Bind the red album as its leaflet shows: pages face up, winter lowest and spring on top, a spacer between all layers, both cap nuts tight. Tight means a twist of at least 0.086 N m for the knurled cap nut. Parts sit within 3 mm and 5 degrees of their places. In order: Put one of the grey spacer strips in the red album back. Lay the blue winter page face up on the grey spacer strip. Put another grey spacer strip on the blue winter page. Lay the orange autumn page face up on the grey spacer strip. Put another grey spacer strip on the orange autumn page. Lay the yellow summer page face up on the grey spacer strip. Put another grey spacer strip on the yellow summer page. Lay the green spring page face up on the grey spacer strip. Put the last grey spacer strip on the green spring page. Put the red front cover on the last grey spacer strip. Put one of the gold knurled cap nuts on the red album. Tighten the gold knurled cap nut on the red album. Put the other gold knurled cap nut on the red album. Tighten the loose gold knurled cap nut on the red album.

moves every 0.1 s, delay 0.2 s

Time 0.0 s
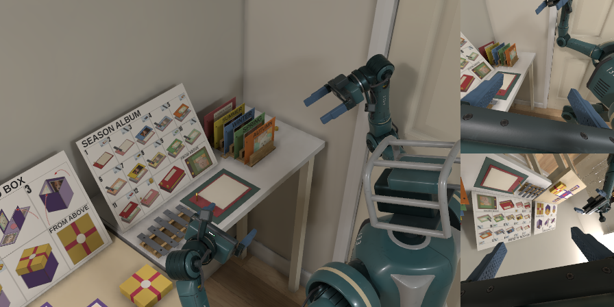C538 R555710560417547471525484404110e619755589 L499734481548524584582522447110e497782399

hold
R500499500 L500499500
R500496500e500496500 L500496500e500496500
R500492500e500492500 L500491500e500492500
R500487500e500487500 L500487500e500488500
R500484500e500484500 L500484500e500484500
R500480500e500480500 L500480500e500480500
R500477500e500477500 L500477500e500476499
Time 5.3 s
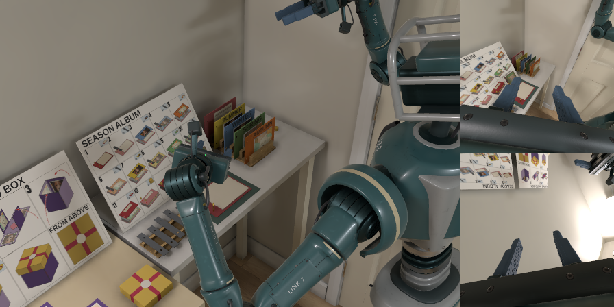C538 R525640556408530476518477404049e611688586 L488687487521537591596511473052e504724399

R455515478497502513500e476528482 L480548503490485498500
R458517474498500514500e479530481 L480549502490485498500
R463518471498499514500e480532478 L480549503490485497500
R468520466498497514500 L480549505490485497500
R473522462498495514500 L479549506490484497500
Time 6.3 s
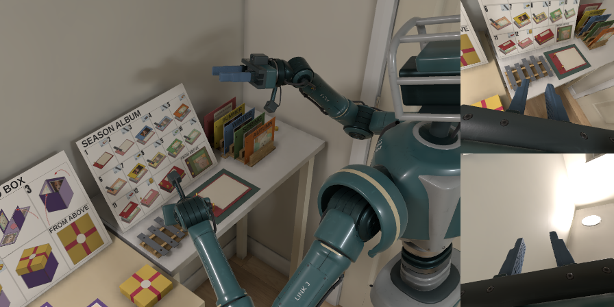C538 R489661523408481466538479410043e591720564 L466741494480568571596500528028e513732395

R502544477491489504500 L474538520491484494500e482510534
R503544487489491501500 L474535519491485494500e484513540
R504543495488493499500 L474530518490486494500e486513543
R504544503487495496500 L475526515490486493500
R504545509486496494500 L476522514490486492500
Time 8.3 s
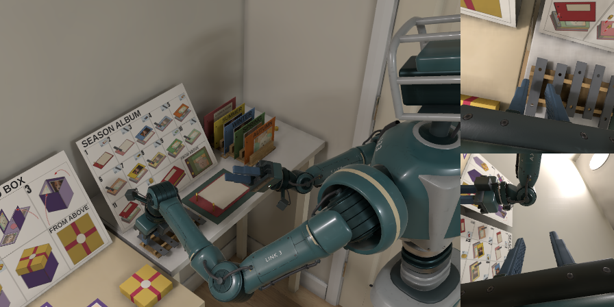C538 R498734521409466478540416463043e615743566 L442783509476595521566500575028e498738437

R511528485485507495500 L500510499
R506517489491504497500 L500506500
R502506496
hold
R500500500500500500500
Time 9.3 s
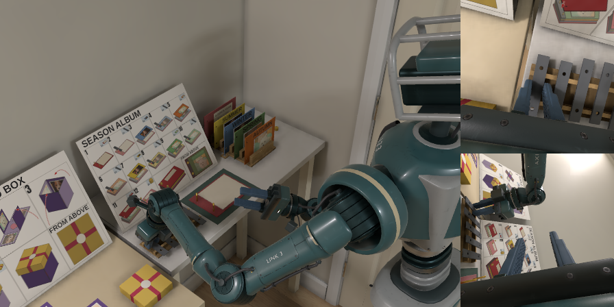C538 R503747515404471495530406481043e622756551 L442787509476595521566500575020e500739437

Re497496506 L499500500500500500491
R500499500e493492511
R500501499e493493509 L500499500
R505511490495503497500e503508488 L501490500
R510522479489507493500e511520468 L503480502
R514526470488509491500 L512478514501500500500
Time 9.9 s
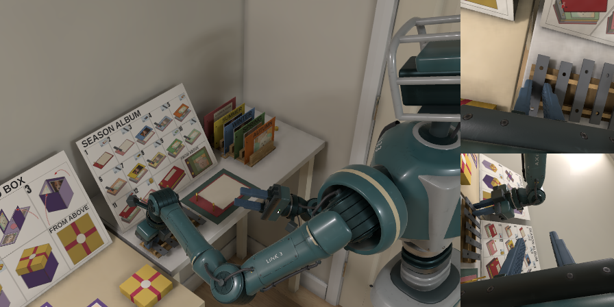C538 R503747515405471495530406481043e620753555 L442787509476595521566500575019e499739437

R514527468489508489500 L524484527501500499500e503504516
R512523472491506489500 L532492537501500498500e506508524
R510517478494505491500 L535497541e508509527
R506510488497503495500 L536500542502499499500
L535501541502499498500
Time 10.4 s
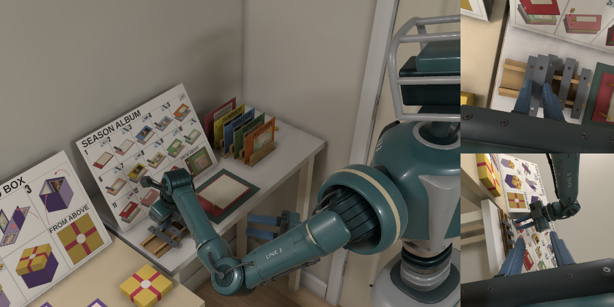C538 R510760500401490513510401497043e626763536 L453778522477595523566498575019e500740442

L535501541502500498500
L533500539e504497525
L527501530501500499500
L518500521
L510500512501500499500
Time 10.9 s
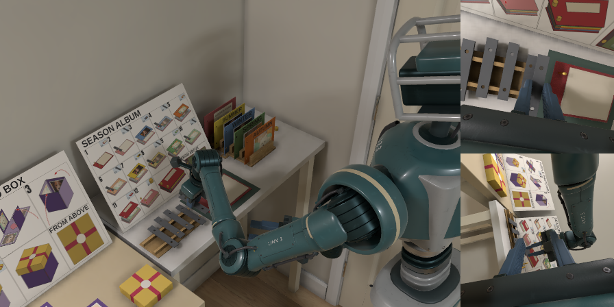C538 R511762498401493515507400499043e627764532 L472778543478594525565495576019e504742458

hold
hold
hold
hold
L505501506500500501500e498497503
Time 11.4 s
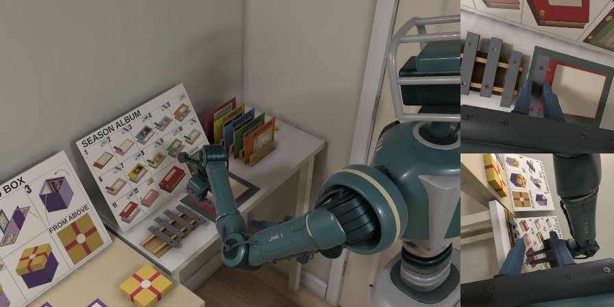C538 R511762498401493515507400499043e627764532 L476779548480594526565493576019e505742462

L509502511499501502500e497494506
L507504509e498496506
L503506504
L501507501
L501508501
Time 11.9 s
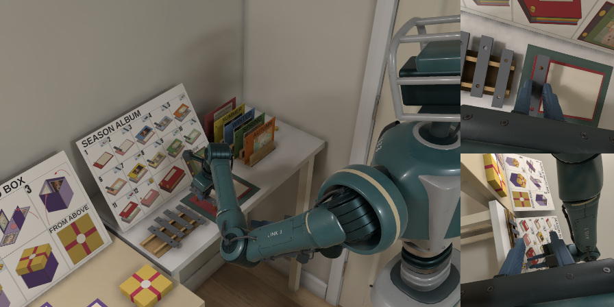C538 R511762498401493515507400499043e627764532 L478780551478594525566495575019e505740464

L501512501
L500516500
L500516500
L500515499e500501498
L500509500e498498498
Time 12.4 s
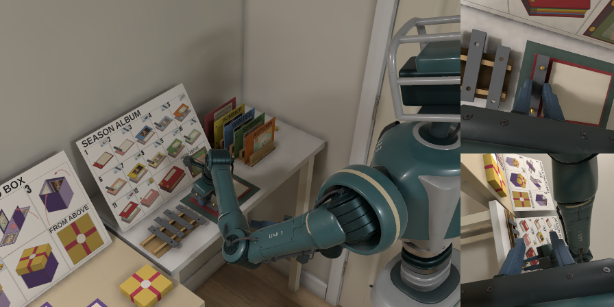C538 R511762498401493515507400499043e627765532 L478786551478594526566495575019e506741464

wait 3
L499501500500500500510
L499501500500500500504
L500497500
L500491500
L500482500
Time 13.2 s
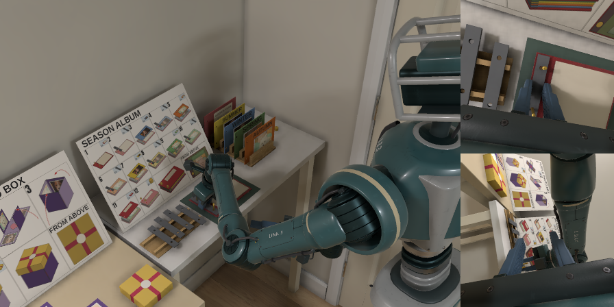C538 R511762498401493515507400499043e627764532 L478789551478594526566495575019e506741464

L500473500
L500466500500503500500
L500461500501509501500
L502461501501514501500
L502463501501517501500
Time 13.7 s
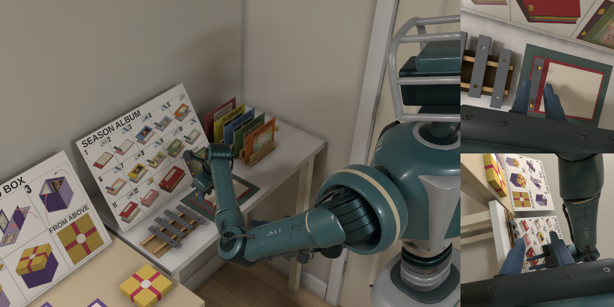C538 R511762498401493515507400499043e627764532 L478778551478594526567495574023e503738464

L502464501501518501500
L501464500501518500500
L501468501501516500500
L501473501501514501500e495490503
L501482500500509501500
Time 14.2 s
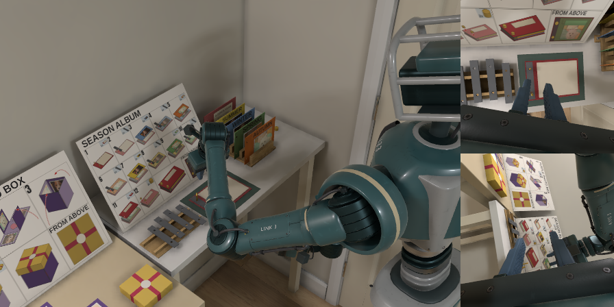C538 R511762498401493515507400499043e627764532 L479757551486593534586495550023e496730462

L501492500500504500500
hold
hold
hold
Re497499503
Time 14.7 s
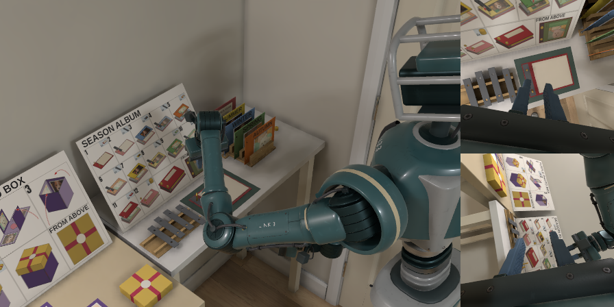C538 R511762498401493515507400499043e627764532 L479749552490593536593495537023e495727463

Re494497508
hold
hold
hold
B502500497
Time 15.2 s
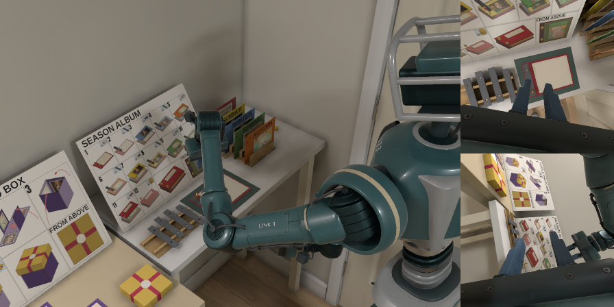C538 R511762498401493515507400499043e626764534 L479749552490593536593495537023e495727463

B507499487
R499500500 B514498472
B522496457
B529495444
B534494435
B536494430
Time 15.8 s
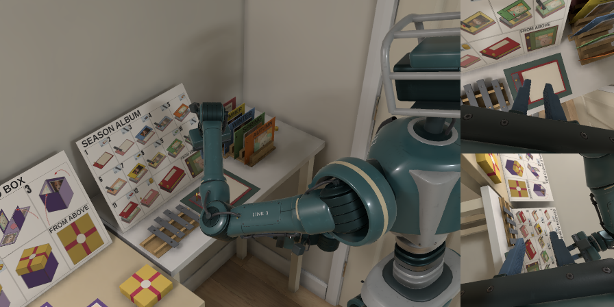C538 R510762510403493522507400498043e628764537 L483749566493593537595495530023e492727477

B536494430
B535493432
B532494439
B527495448
B520497461
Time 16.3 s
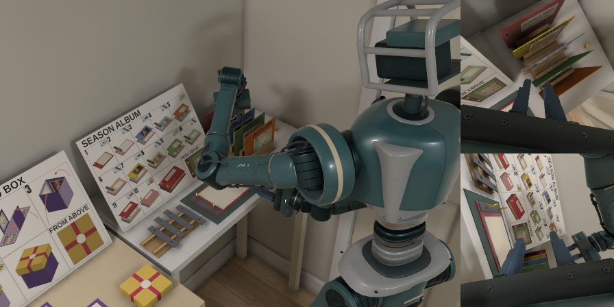C538 R515762552411493546506400497043e635764548 L503750613503593537600495505023e489727524

B512498476
B504499490
hold
hold
hold
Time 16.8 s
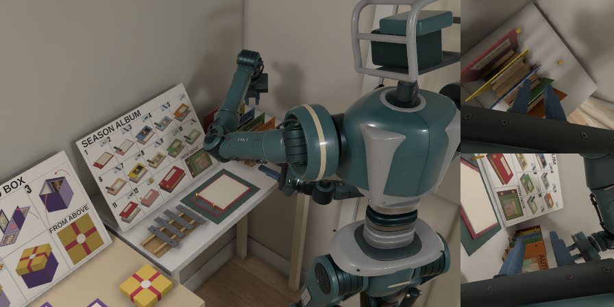C538 R521762572418493557506400496043e640763553 L518750634508593536600495492023e492727548

hold
hold
L500500500
hold
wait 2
L497500497501507500500
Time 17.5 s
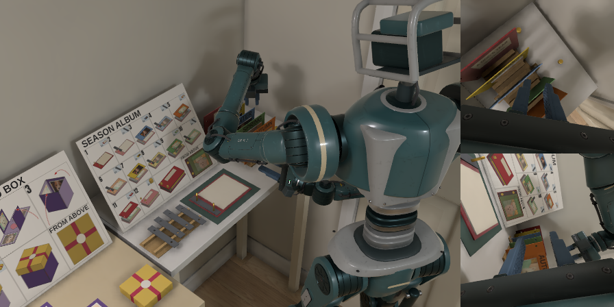C538 R521762571418493557506400496043e640764552 L517749633508593537600495492023e492727547

L493500495502513501500
L491500493502516501500
L491499493502517501500
L491500493502518501500
L491500492502518501500
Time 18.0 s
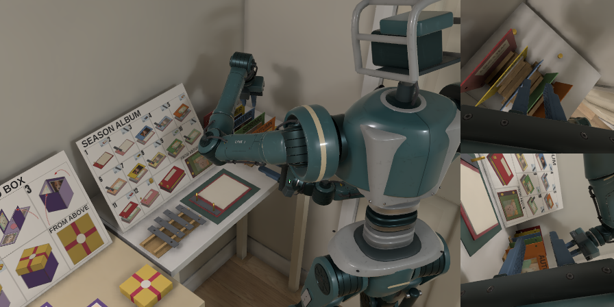C538 R521762571418493557506400496043e640764552 L514749631514592537596496473023e489727544

L491500492502518500500
L491500492502517500500
L491500493502516501500
L493500494501514501500
L495499497501508500500
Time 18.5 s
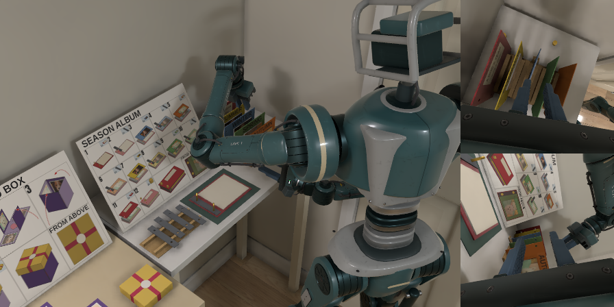C538 R521762571418493557506400496043e640764552 L510749627525591534582499443023e484725539

L498499499500503500500
hold
L501500500500500500500
L501502501
L501507504
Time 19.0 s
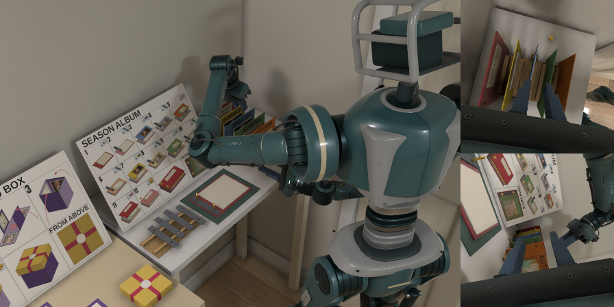C538 R521762571418493557506400496043e640764552 L508749626528591532575500434023e482724538

L502514509
L503520513500500501500
L503523514
L502522510
L500519505501500500500
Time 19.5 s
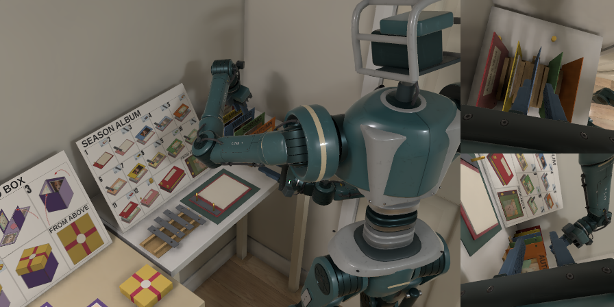C538 R521762571418493557506400496043e640764552 L509756630527591532575500434023e485725540

L500517502
L500515500
L500509500
hold
hold
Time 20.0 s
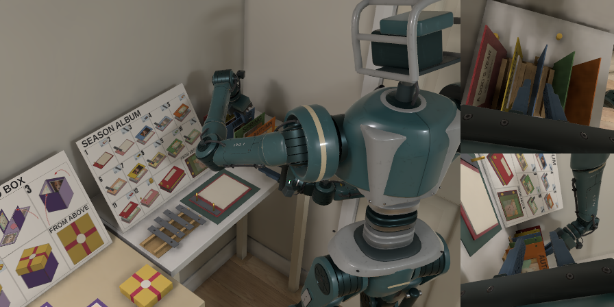C538 R521762571418493557506400496043e640764552 L509766632527591532575501434023e487729541

L500499500500500500477
hold
L500500500
hold
hold
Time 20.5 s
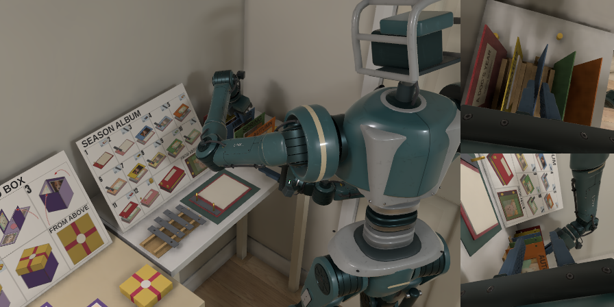C538 R521762571418493557506400496043e640764552 L509766632527591532575501434007e487729541

hold
L500499500
L500490500
L500480500e500496503
L500470500
R500500500501500500500 L501464499
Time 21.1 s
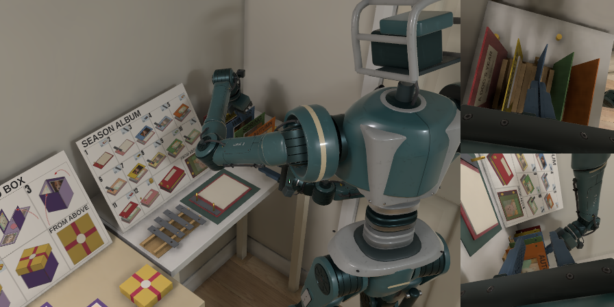C538 R521762571418493557506400496043e640764552 L509763632527591532575501434001e487728541

R501497501506499502500 L500457499
R501494502512497505500 L500452499
R502493503515496506500 L500450496500501499500
R502492503516496506500 L499454489500501497500
R502492502516497507500 L497470474500502494500
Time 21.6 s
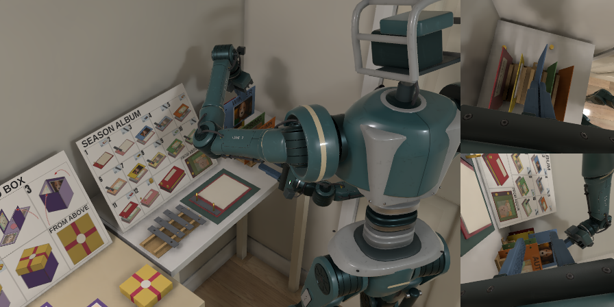C538 R522760572417482553511402484043e641763555 L509740632527591533575501434001e485721545

R502492502517497507500 L494486459501503490500e482511469
R502492502517496506500 L493498451501504488500
R502493502516496506500 L493503450501505487500
R502493502516497507500 L494504450501505487500
R502493502517497507500 L494505449501505487500
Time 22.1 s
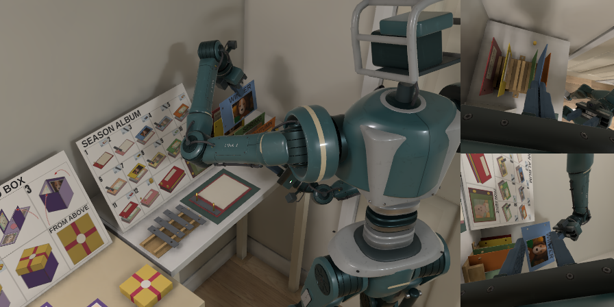C538 R523756573418458538524413456043e639758565 L507729613542585532571491431001e478720534

R502493501516496506500 L493505449501504487500e490507444
R503493501516496506500 L493504450501504487500e494505444
R503494501516497507500 L493504450501505487500e497502445
R503494501516497507500 L493504450501505487500e502504448
R503494501516497506500 L493504451501504487500e509510455
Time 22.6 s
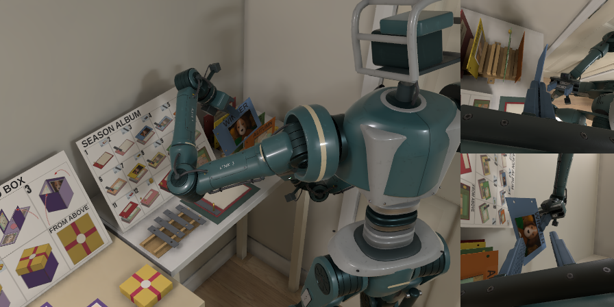C538 R524753574422439516538435435043e634753572 L503731586564571531562477425001e471725505

R503495501517497506500 L494504454501504488500
R503495500515497506500 L495503464501504491500
R503496500513497505500 L496502475500503494500
R502497501508498503500 L498502487500501496500
hold
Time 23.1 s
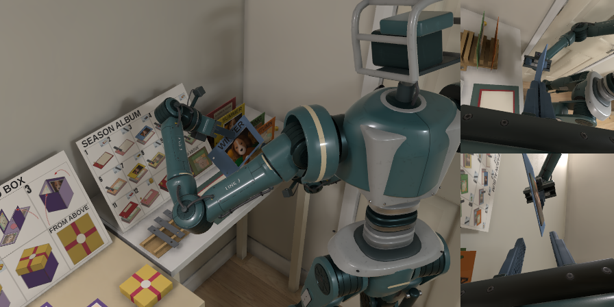C538 R526750574430429492548461422043e628748576 L499732563578556528551467421001e475730483

R500500500
L500500500
R499499499500500500476
R496493494
R493486489500499501500
R491483490
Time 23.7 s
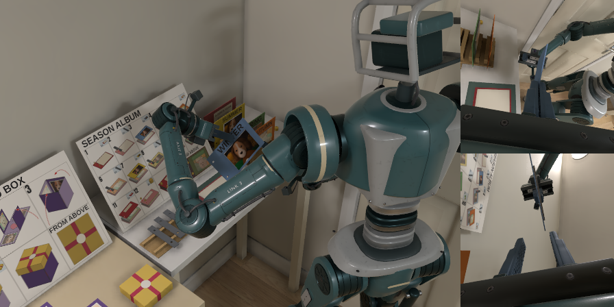C538 R526750574431428488550466420042e626746576 L499733561580554527550466420001e477732480

R489483492499499500500
R488484495
R488487497500500500500
R493493498
R498498500
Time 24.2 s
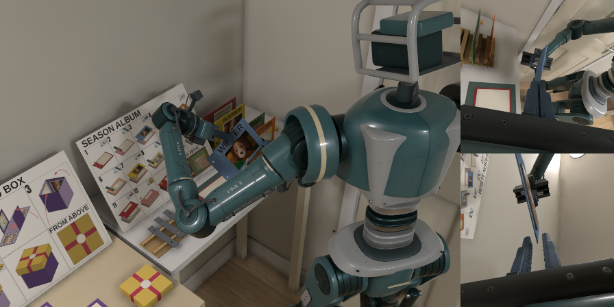C538 R521741570432428487551465421019e624745578 L499733561580554527550466421001e477732480

hold
R500500500500500500482
hold
hold
hold
